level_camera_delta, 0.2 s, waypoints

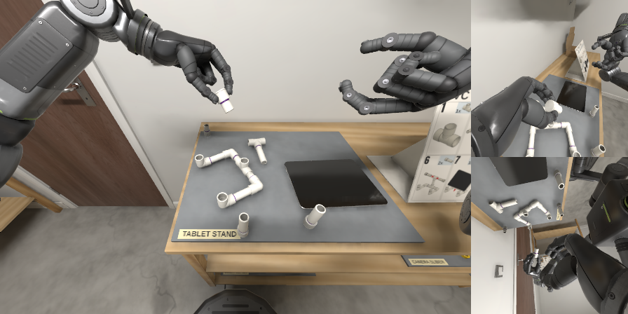R 181 70 253, -80 -2 60, -35 83 -43, 40, tips 15 20 124, 24 74 125, 7 75 125, -10 40 66, -21 40 59. L -32 135 322, 52 76 -38, -71 13 -69, 19, tips 16 -30 124, 24 -63 125, 6 -64 125, -10 -43 56, -22 -42 51. Base. Head 0 35. Camera 411, 0 71 71, 100 0 0

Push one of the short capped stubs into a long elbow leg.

R500500500499500500501t500499500i500500500m500500500r500500500l499500500 L458563516521499530486t501481494i498509497m500510496r500500500l501501501 B500500500 E499501
